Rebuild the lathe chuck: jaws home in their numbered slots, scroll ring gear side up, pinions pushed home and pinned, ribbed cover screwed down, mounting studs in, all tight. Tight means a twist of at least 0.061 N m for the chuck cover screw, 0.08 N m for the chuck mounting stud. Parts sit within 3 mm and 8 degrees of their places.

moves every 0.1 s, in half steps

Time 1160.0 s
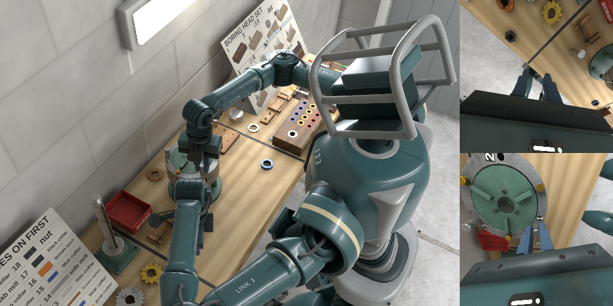C549 R479764461501600500594499467014e534714512 L479759396500600500499500600030e482698322

R497500501503618499500
R497500501502618501500
R497500501502620501500
R497500501500618500500
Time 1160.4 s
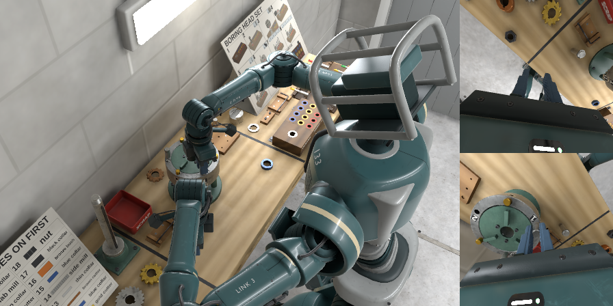C549 R479764461501600501543500410014e534714512 L479759396500600500499500600030e482698322

R497500501502618501500
R497500501502618501500
R497500501500618500500
R497500501500618500500
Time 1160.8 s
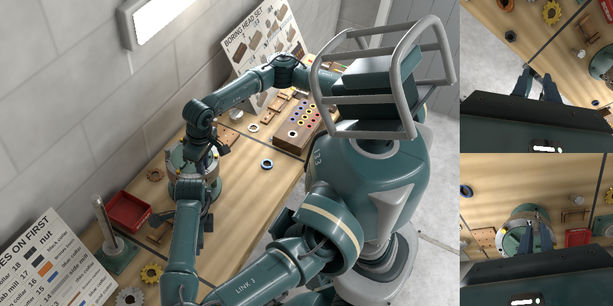C549 R479764461501600500446501416014e534716512 L479759396500600500499500600030e482698322

R497500501502618501500
R497500501503618499500
R497500501501618498500
R499500502502618501500
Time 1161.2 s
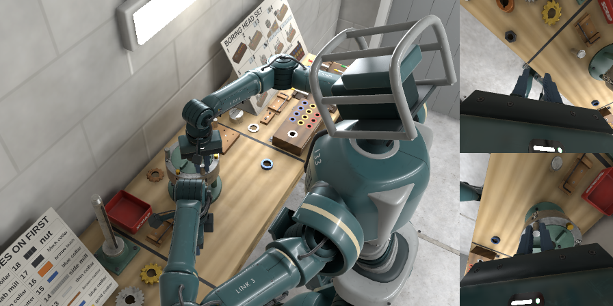C549 R479765461501600500401501489014e534717511 L479759396500600500499500600030e482698322

R499500502502618501500
R499500502501610498500
R499500502501568498500
hold
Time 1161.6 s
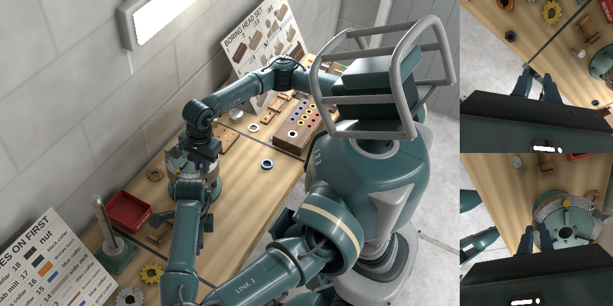C549 R479765461501600500414501550014e534718511 L479759396500600500499500600030e482698322

R499500502500504500500
hold
hold
R499500502502498501510
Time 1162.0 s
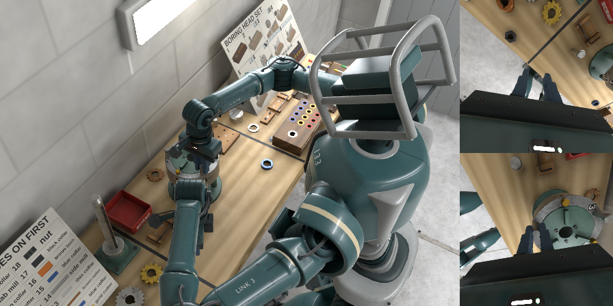C549 R479765461501600500414500551015e534718511 L479759396500600500499500600030e482698322

R499500502502498501508
hold
hold
R500500500499492497500
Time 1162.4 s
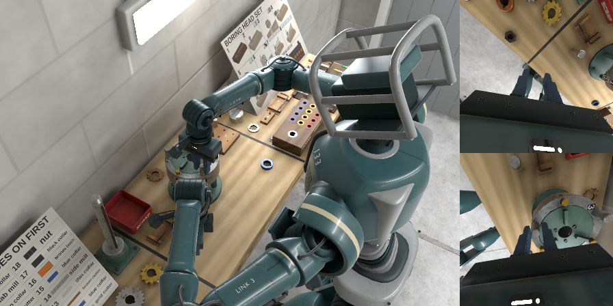C549 R479765461500600501414500551022e534718511 L479759396500600500499500600030e482698322

R500500500498450499500
R500500500500406500500
R500500500500386500500
R501500498500382500500
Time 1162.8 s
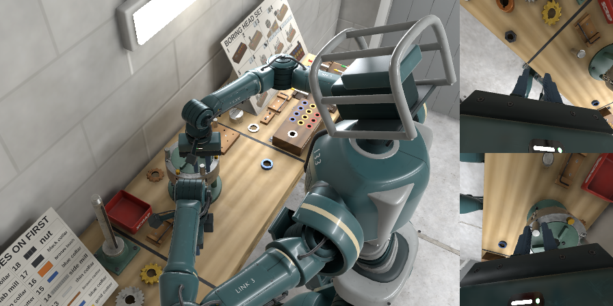C549 R479765461501600501402501483022e534717511 L479759396500600500499500600030e482698322

R500500500500382500500
R500500500498382499500
R500500500498382499500
R500500500499384502500
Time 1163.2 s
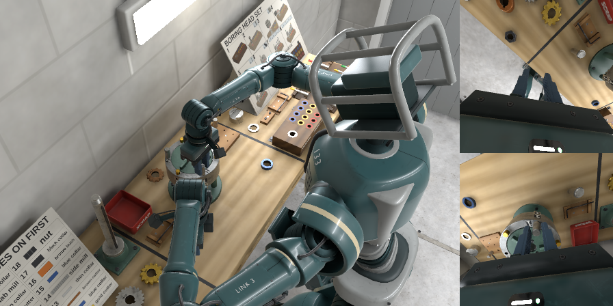C549 R479765461501600501452501412022e534715511 L479759396500600500499500600030e482698322

R500500500499382502500
R500500500500382500500
R500500500500382500500
R500500500498382499500
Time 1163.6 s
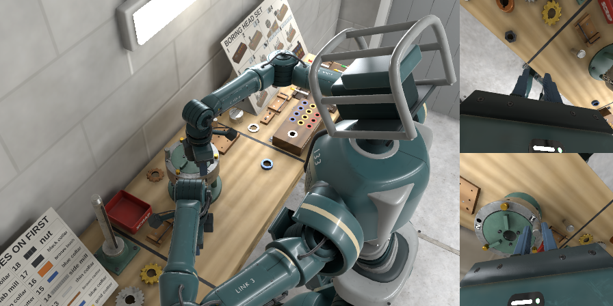C549 R479765461501600501539501408022e534714512 L479759396500600500499500600030e482698322

R500500500498382499500
R500500500500384500500
R500500500500384500500
R500500500500382500500
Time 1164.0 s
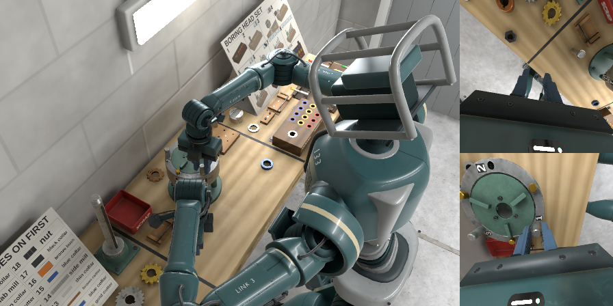C549 R479765461501600501592500461022e534713512 L479759396500600500499500600030e482698322

R500500500498382499500
R500500500498384499500
R500500500500382500500
R500500500500380500500
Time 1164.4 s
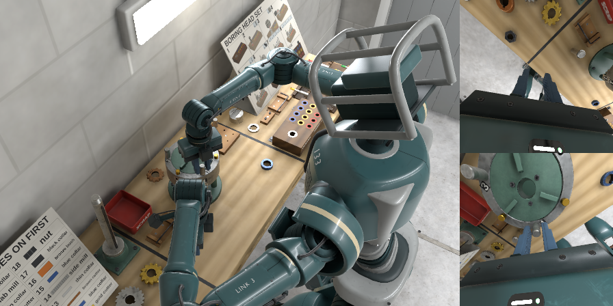C549 R479765461501600501588499548022e534712512 L479759396500600500499500600030e482698322

R500500500500382500500
R500500500498384499500
R500500500498382499500
R500500500500384500500
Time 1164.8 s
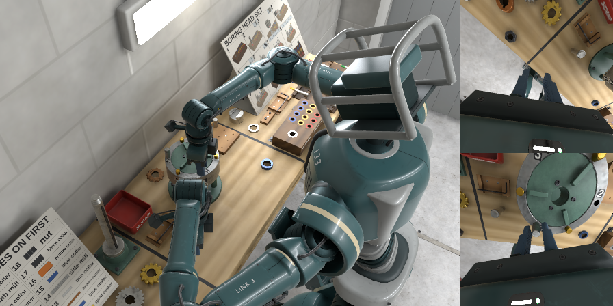C549 R479765461501600501506499600022e534711512 L479759396500600500499500600030e482698322

R500500500500382500500
R500500500498390499478
R500500500500432500500
hold
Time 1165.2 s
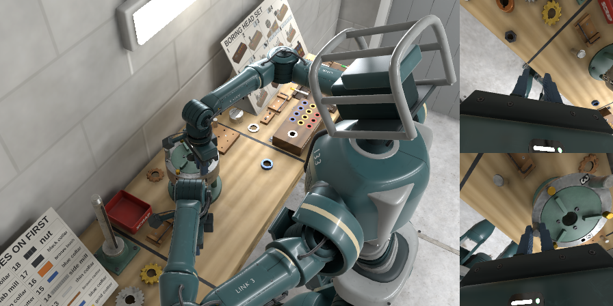C549 R479765461501600501445500584015e534711512 L479759396500600500499500600030e482698322

hold
R499500502500508500500
R499500502500550500500
R499500502500594500500
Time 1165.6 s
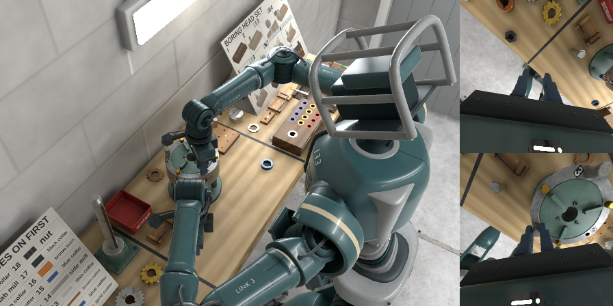C549 R479765461501600501469500595014e534711512 L479759396500600500499500600030e482698322

R499500502500614500500
R499500502502618501500e500506500
R499500502502620501500
R499500502500620500500
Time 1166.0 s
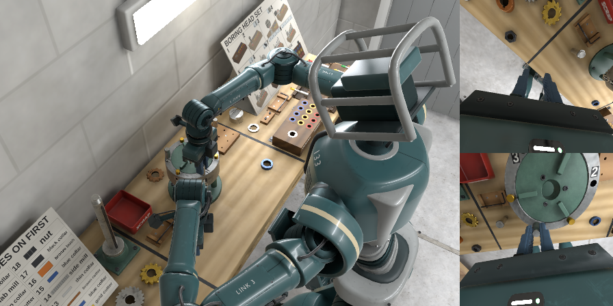C549 R479765461501600500555499584014e534712512 L479759396500600500499500600030e482699321

R499500502500616500500
R499500502503616499500
R499500502503620499500
R499500502502620501500
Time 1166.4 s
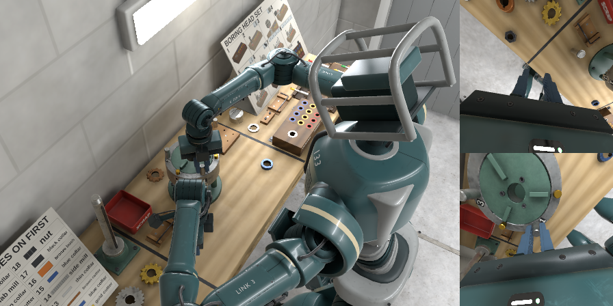C549 R479765461501600500599499510014e534713512 L479759396500600500499500600030e482699321

R499500502502618501500
R499500502502618501500
R497500501502620501500
R497500501503618499500
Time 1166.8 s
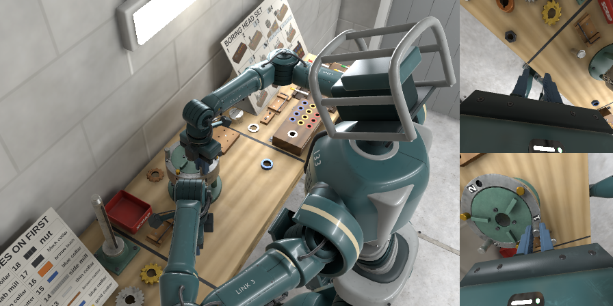C549 R479765461501600500570500429014e534713512 L479759396500600500499500600030e482699321

R497500501501618498500e499508497
R497500501500618500500
R497500501502618501500
R497500501502620501500
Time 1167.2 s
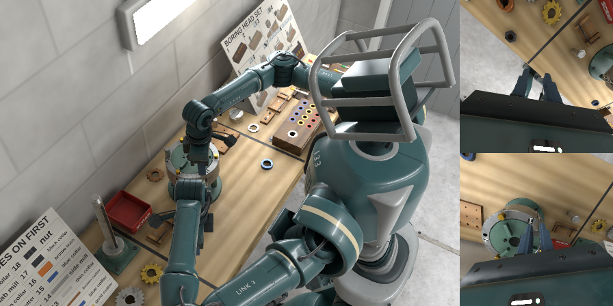C549 R479765461501600501488501401014e534714512 L479759396500600500499500600030e482699321

R497500501502620501500
R497500501502618501500
R497500501502618501500
R497500501502618501500e501510498
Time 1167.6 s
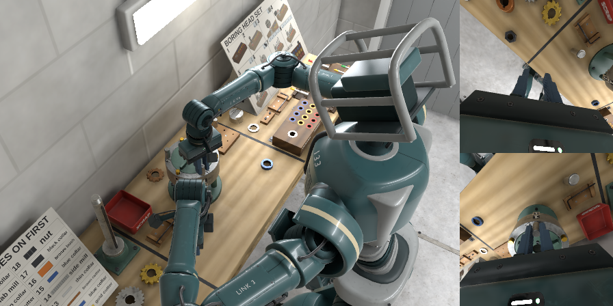C549 R479765461501600500415501448014e534715512 L479759396500600500499500600030e482699321

R499500502502618501500
R499500502501616498500
R499500502501616498500
R499500502503612499500
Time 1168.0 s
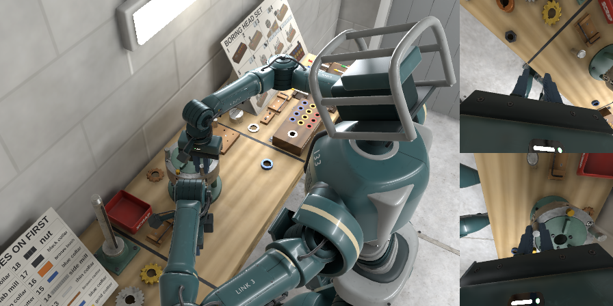C549 R479765461501600500402501522014e534717512 L479759396500600500499500600030e482699321

R499500502503570499500
R499500502500524500500
hold
hold
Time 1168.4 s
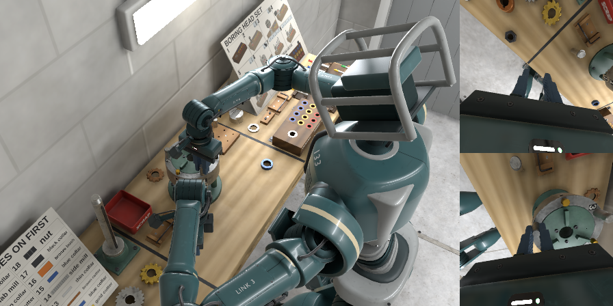C549 R479765461501600500414500551014e534718511 L479759396500600500499500600030e482699321

R499500502500500500510
R499500502500500500508
hold
hold
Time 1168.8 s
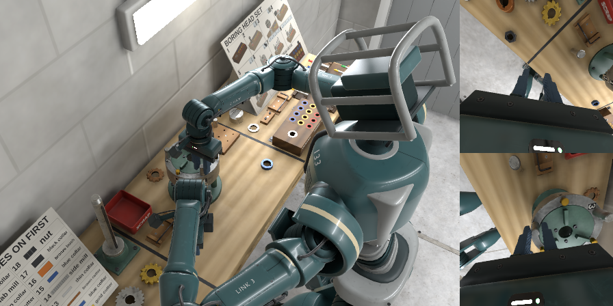C549 R479765462501600500414500552022e534718512 L479759396500600500499500600030e482699322

R501500498500490500500
R500500500500450500500
R500500500500408500500
R500500500500390500500
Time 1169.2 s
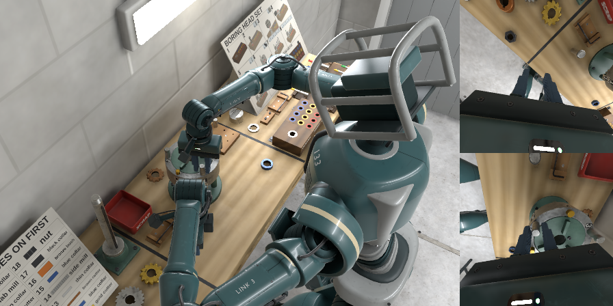C549 R479765462501600500400501507022e534717512 L479759396500600500499500600030e482699322

R500500500500386500500
R500500500500384500500
R501500498500384500500
R501500498500384500500
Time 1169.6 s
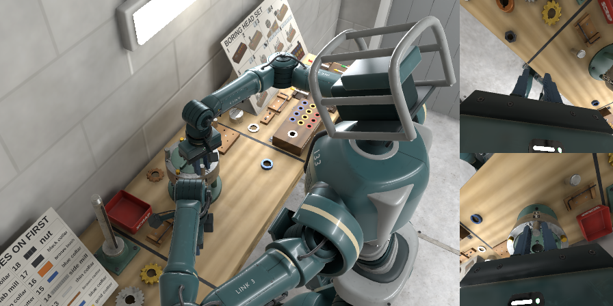C549 R479765461501600501430501428022e534715512 L479759396500600500499500600030e482699321

R500498500498386499500
R500498500498384499500
R499500502500384500500
R500502500499386502500
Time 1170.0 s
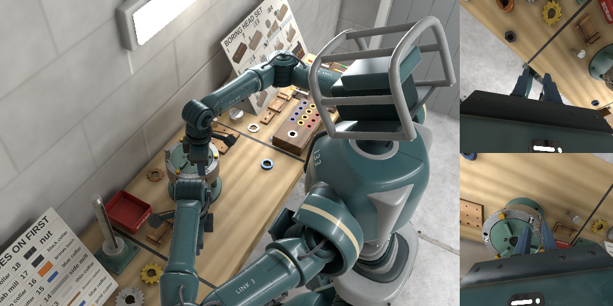C549 R479765462501600501511501401022e534714512 L479759396500600500499500600030e482699321

R498500499498384499500
R500500500498386499500
R500500500500386500500
R500500500500384500500
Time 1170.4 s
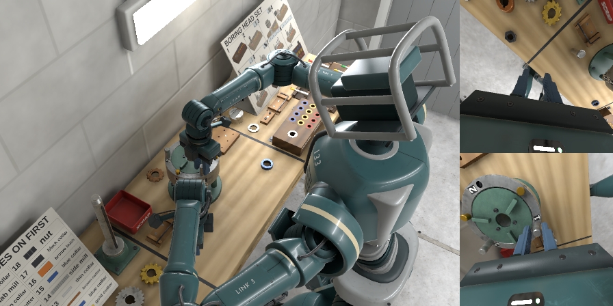C549 R479765462501600501584500445022e534713512 L479759396500600500499500600030e482699321

R500500500498384499500
R500500500498386499500
R500500500499384502500
R500500500499384502500
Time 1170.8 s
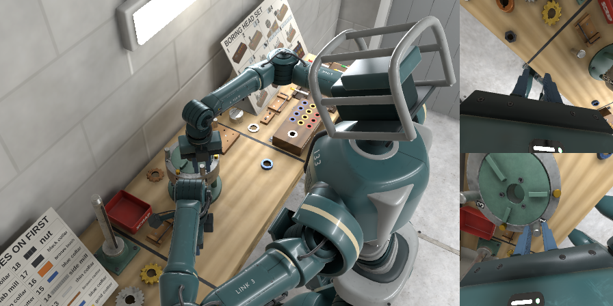C549 R479765461501600501596499530022e534713512 L479759396500600500499500600030e482699322

R500500500500386500500
R500500500500386500500
R500500500500384500500
R500500500500386500500
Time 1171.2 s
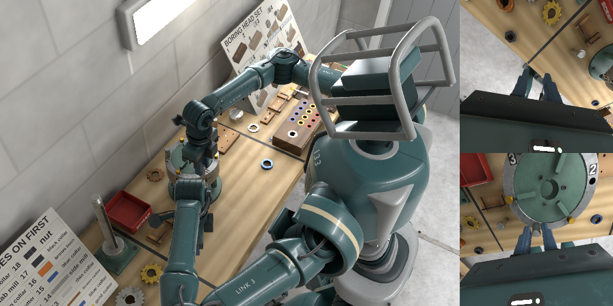C549 R479765461500600501539499592022e534712512 L479759396500600500499500600030e482699321

R500500500498386499500
R500500500499384497500
R500500500500394500478
R500500500500434500500
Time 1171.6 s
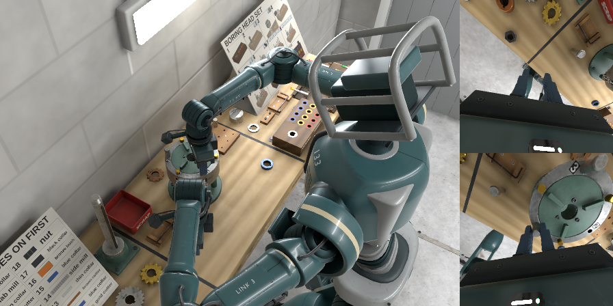C549 R479765461501600500461500592015e534712512 L479759396500600500499500600030e482699321

R500500500500476500500
hold
R499500502500508500500
R499500502500550500500
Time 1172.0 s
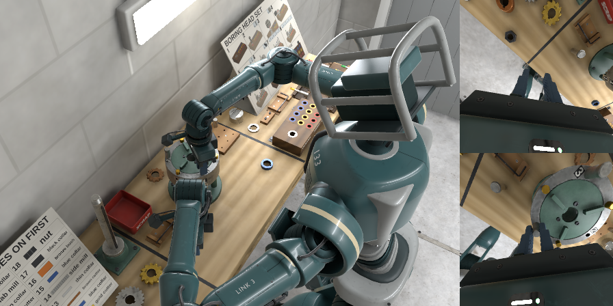C549 R479765461501600500459500591014e534712512 L479759396500600500499500600030e482699321

R499500502502594501500
R499500502502612501500
R499500502500614500500
R500500500500616500500
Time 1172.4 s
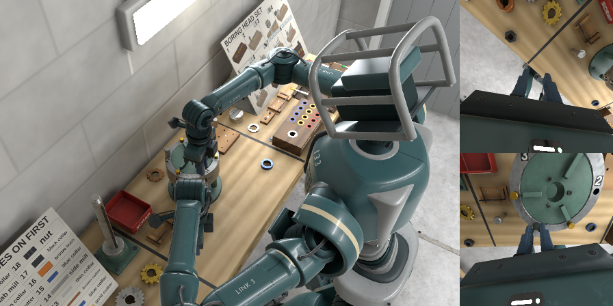C549 R479765461501600500545499589014e534712512 L479759396500600500499500600030e482699322

R500500500503616499500
R500500500501614498500
R500500500500614500500e500508500
R500500500502616501500
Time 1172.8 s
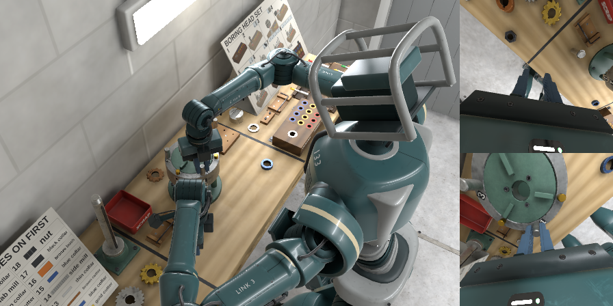C549 R479765461501600500597499523014e534713512 L479759396500600500499500600030e482699322

R500500500500618500500
R498500499500614500500
R498500499503614499500
R498500499502616501500
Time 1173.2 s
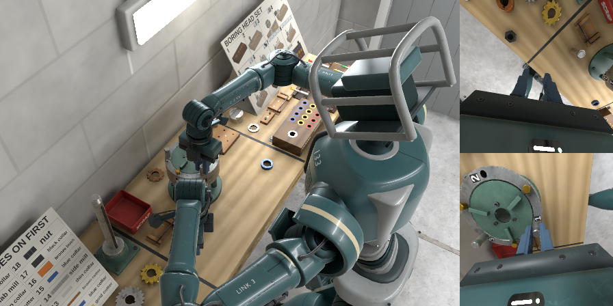C549 R479765461501600501580500440014e534713512 L479759396500600500499500600030e482699321

R498500499500616500500
R497500501500616500500
R497500501502616501500
R497500501502616501500
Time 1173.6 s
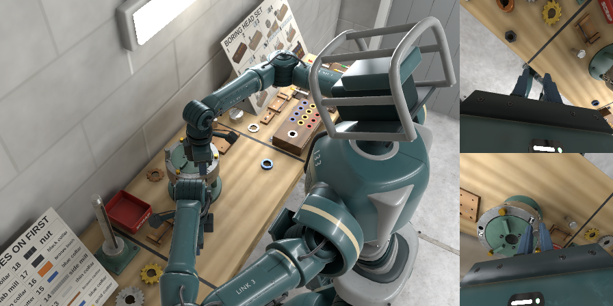C549 R479765461501600501505501400014e534714512 L479759396500600500499500600030e482699321

R497500501500614500500
R497500501500616500500
R497500501502616501500e501514498
R497500501503616499500
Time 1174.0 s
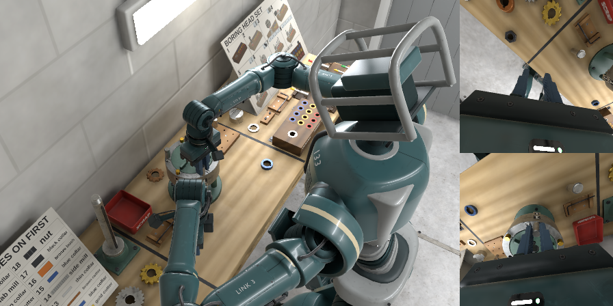C549 R479765461501600501427501432014e534716512 L479759396500600500499500600030e482699321

R497500503501616498500
R497500503500616500500
R499500504502616501500
R500500500502616501500
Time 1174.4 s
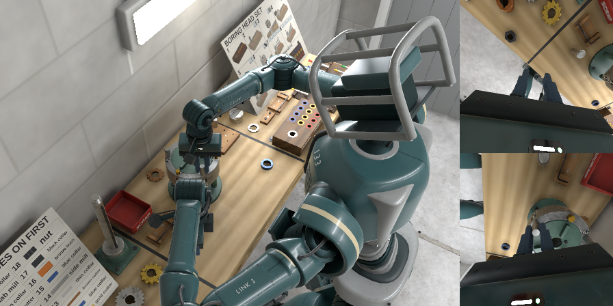C549 R479765462501600501401501512015e534718512 L479759396500600500499500600030e482699322

R499500497500608500500
R499500497500570500500
hold
hold
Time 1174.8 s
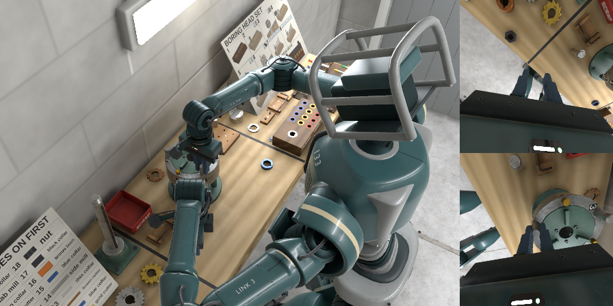C549 R479765461501600501414500551014e534718511 L479759396500600500499500600030e482699321

hold
R497500501500502500510
R497500501500502500509
hold
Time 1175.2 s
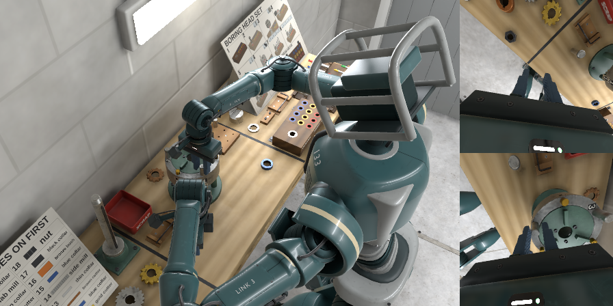C549 R478765462501600501414500552023e534718511 L479759396500600500499500600030e482699321

hold
R501490498
R501472498
R502454501503492499505
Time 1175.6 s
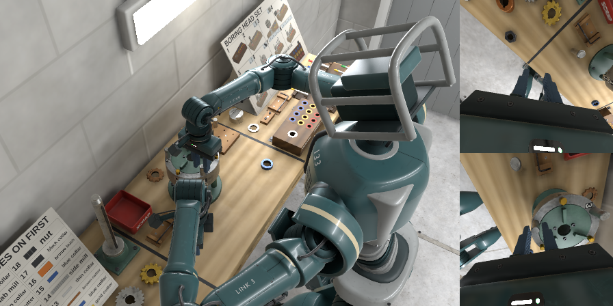C549 R479761461501600501414500551023e534717511 L479759396500600500499500600030e482699321

R503444505507478498500
R503444511513460494500e492438491 Le500502500
R504448518516440489500e496414488
R509456537516422489500e507408498
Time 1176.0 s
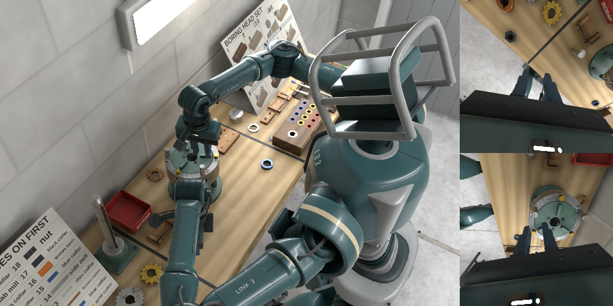C549 R479749465504599512401502516024e532704509 L479759396500600500499500600030e482699322

R515466562511410487500e525440525
R519480589504406487500
R521496608497404489500
R520516616492406491500
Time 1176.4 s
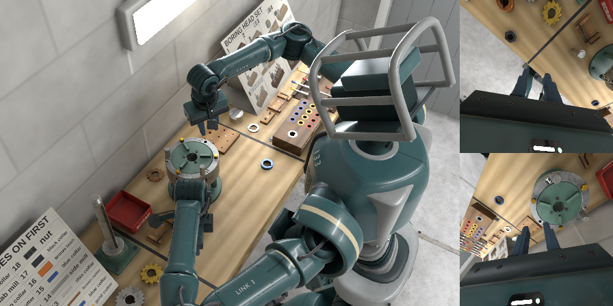C549 R483746482503599517411510456028e541697519 L479759396500600500499500600030e482699321

R515538613491410491500
R506554608492412491500
R501562606492416491500
R498568601494418494500
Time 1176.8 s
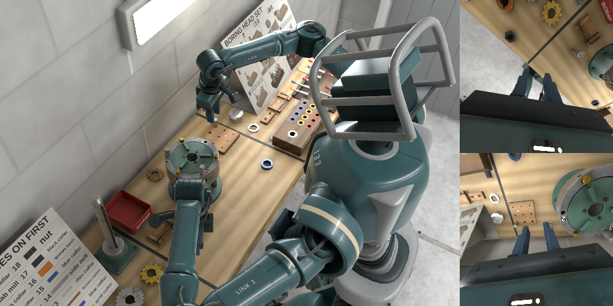C549 R486758509501600510465509407028e553704532 L479759396500600500499500600030e482699321

R497574598493420496500
R496576596493424496500
R494576595493424496500
R494574587492428497500
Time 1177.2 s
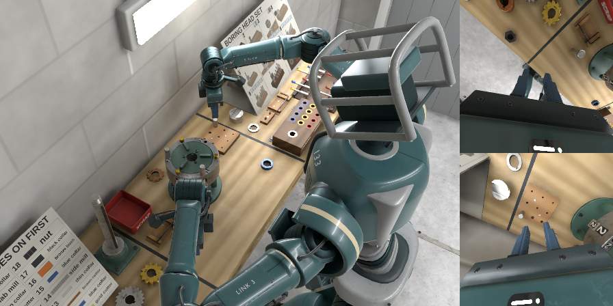C549 R485775530501600504522503402028e559713536 L479759396500600500499500600030e482699321

R496568575494440500500
R497556552497456501500
R497542528499474502500
R499526510500490500500
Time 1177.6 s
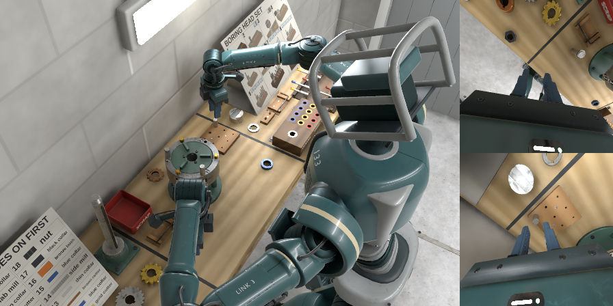C549 R485786539500600501547501412028e559719536 L479759396500600500499500600030e482699321

R499512502
hold
hold
hold
hold
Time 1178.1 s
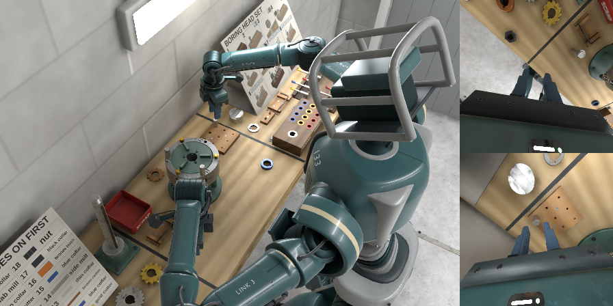C549 R484787540501600501548501412028e558720535 L479759396500600500499500600030e482699321

R499512502
R499526502
R500536500
R500536500
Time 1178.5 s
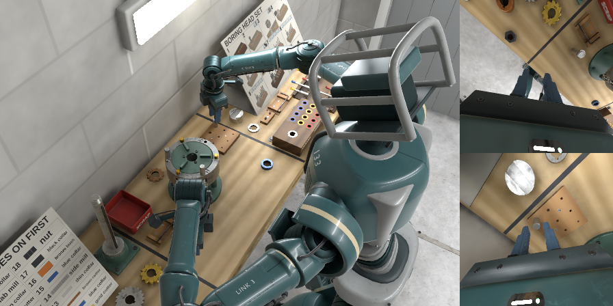C549 R484793540501600501548501412028e558722534 L479759396500600500499500600030e482699321

R502530501
R500524500
R500514500
hold
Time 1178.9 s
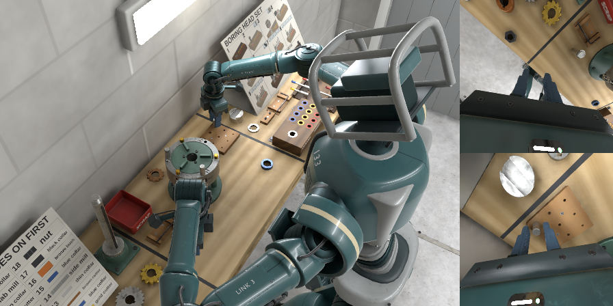C549 R484797540501600501548501412028e557724533 L479759396500600500499500600030e482699321

hold
R500498500500500500472
hold
hold
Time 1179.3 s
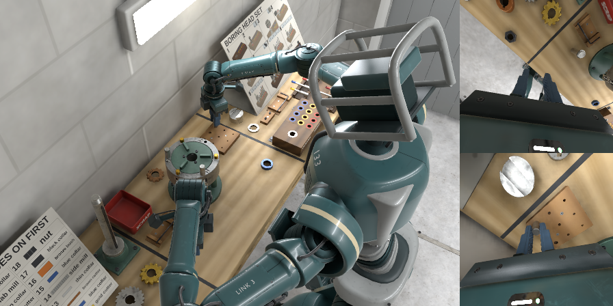C549 R485797540501600501548501412015e557724534 L479759396500600500499500600030e482699321

hold
hold
hold
R500482500
R501462498500496500500
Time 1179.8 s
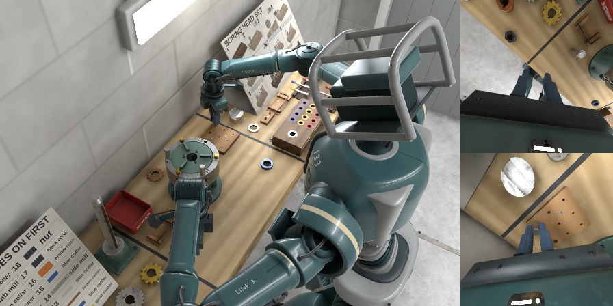C549 R484794540501600501549501413014e557724534 L479759396500600500499500600030e482699321

R499452491500486500500
R498452480500470500500
R494456466500446500500
R494462454500426500500
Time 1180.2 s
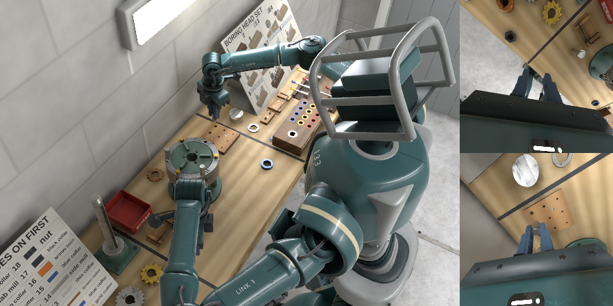C549 R484785536500600501568501426014e558719535 L479759396500600500499500600030e482699321

R492460441500412500500
R492458436499402497500
R492456434499398497500
R494458437501400498500
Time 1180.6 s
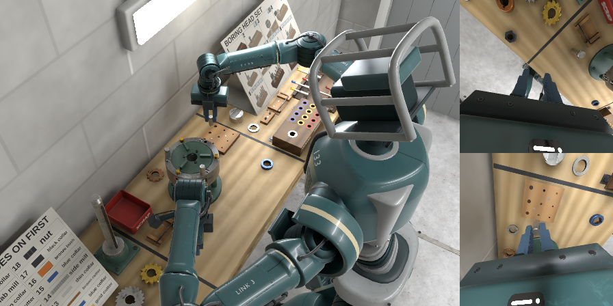C549 R482775521500600501600500498014e556715534 L479759396500600500499500600030e482699321

R492456436500398500500
R492458434500398500500
R492458436500400500500
R492458436501400498500
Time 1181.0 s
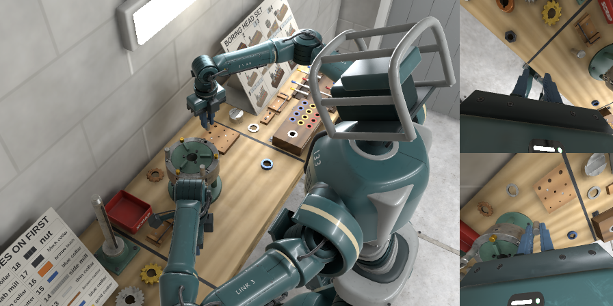C549 R480766506500600501572499569014e552711531 L479759396500600500499500600030e482699321

R491458438501402498500
R494462443499408497500
R493470451498422499500
R496482463500438500500
